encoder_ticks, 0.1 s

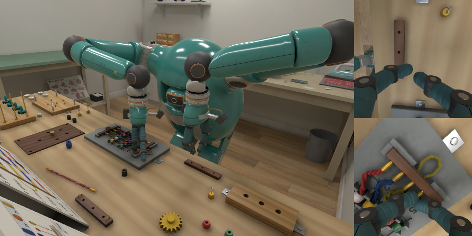R joints 125 37 -84 110 93 -80 49, 412 37 31, 7 1 -100, 64 77 5, 40, tips 0 -2 141, 12 103 128, -12 6 143. L joints 150 90 -115 131 -69 77 62, 381 243 94, -7 0 -100, 100 0 -7, 48, tips 0 9 145, 12 -9 146, -12 -103 128. Torso joints 359. Base. Camera 851 517 434, -73 -54 -42, -60 80 4
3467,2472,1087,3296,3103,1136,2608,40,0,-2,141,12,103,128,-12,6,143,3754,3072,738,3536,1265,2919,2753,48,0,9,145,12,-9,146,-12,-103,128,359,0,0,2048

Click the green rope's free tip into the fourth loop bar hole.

3468,2463,1089,3289,3101,1139,2608,25,0,15,129,12,103,128,-12,-9,134,3753,3073,737,3536,1265,2919,2751,48,0,9,145,12,-8,146,-12,-103,128,359,0,0,2048
